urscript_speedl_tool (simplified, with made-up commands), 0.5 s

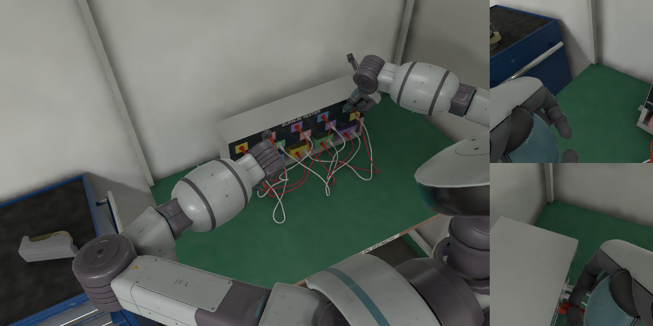R 314 1009 1181, -48 87 13, 84 41 36, 0, tips 24 46 133, 27 69 135, 9 56 78. L -82 974 802, 18 94 29, 98 -17 -7, 7, tips 24 -38 133, 26 -78 135, 9 -54 92. Base. Camera 1190, -6 73 68, 100 8 0

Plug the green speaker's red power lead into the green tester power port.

right: speedl(in_tool([0.012, -0.001, 0.004, 0.00, 0.00, 0.00]), a=5)
right: rq_move(255)
right: set_thumb([0.000, 0.000, 0.000])
right: set_index([0.000, 0.000, 0.000])
right: set_middle([0.000, 0.000, 0.000])
left: speedl(in_tool([0.000, 0.000, 0.000, 0.00, 0.00, 0.00]), a=5)
left: rq_move(240)
left: set_thumb([0.000, 0.000, 0.000])
left: set_index([0.000, 0.000, 0.000])
left: set_middle([0.000, 0.000, 0.000])
set_base([0.000, 0.000, 0.000])
